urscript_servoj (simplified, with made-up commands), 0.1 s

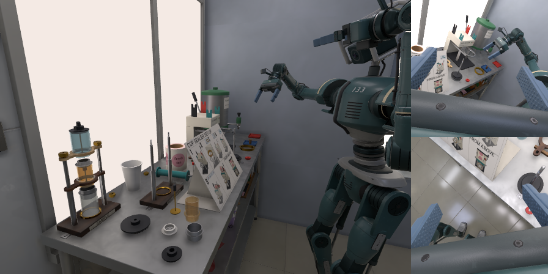R joints 61 85 -29 125 -74 79 13, 394 -290 391, 47 39 -79, 52 -85 -11, 110. L joints 63 46 13 108 -62 89 7, 355 253 617, 32 -94 -9, -93 -33 19, 110. Torso joints 491. Base. Camera 743 952 508, -2 -97 -26, -100 2 0
right: servoj([1.0659, 1.4914, -0.5127, 2.1851, -1.2963, 1.3825, 0.2279])
right: rq_move(0)
left: servoj([1.1000, 0.8029, 0.2311, 1.8823, -1.0736, 1.5617, 0.1237])
left: rq_move(0)
set_torso([0.491])
set_base([0.000, 0.000, 0.0000])

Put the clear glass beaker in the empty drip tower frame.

right: servoj([0.9702, 1.3989, -0.4246, 2.2294, -1.5376, 1.5223, 0.4818])
left: servoj([1.0914, 0.8023, 0.2365, 1.8863, -1.0732, 1.5615, 0.1219])
set_torso([0.493])
